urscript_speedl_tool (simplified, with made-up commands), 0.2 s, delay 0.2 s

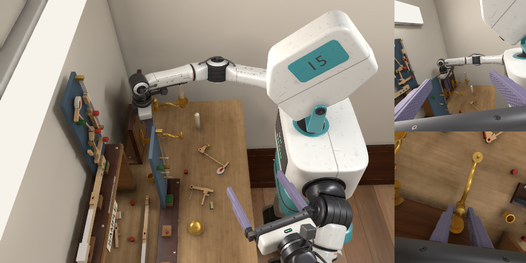R -258 1153 974, 2 100 0, 16 0 -99, 30. L 99 809 492, -35 7 93, 94 5 35, 128. Base. Camera 1275, -5 77 64, 100 6 0

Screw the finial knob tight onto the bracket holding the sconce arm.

right: speedl(in_tool([0.000, 0.000, 0.000, 0.00, 0.00, 0.00]), a=5)
right: rq_move(255)
left: speedl(in_tool([0.000, 0.000, 0.000, 0.00, 0.00, 0.00]), a=5)
left: rq_move(0)
set_base([0.000, 0.000, 0.00])
